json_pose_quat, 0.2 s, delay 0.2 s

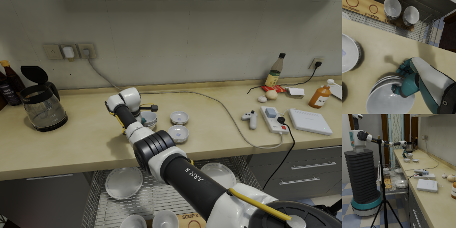R 642 -334 904, 39 -54 -74, -43 61 -67, 39, tips 15 20 124, 21 74 125, 4 74 125, -13 74 121, -28 77 109. Base. Head -38 37. Camera 73 -57 1487, 62 -49 -62, -61 -79 1
{"arm": {"position": [0.642, -0.334, 0.904], "rotation": [0.111, -0.285, 0.889, -0.340], "gripper": 0.039, "thumb": [0.015, 0.020, 0.124], "index": [0.021, 0.074, 0.125], "middle": [0.004, 0.074, 0.125], "ring": [-0.013, 0.074, 0.121], "little": [-0.028, 0.077, 0.109]}, "base": [0.000, 0.000, 0.000], "head": [-0.661, 0.644]}

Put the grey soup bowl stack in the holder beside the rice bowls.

{"arm": {"gripper": 0.028, "thumb": [0.015, 0.026, 0.124], "index": [0.021, 0.068, 0.125], "middle": [0.004, 0.068, 0.125], "ring": [-0.012, 0.067, 0.121], "little": [-0.028, 0.071, 0.109]}}
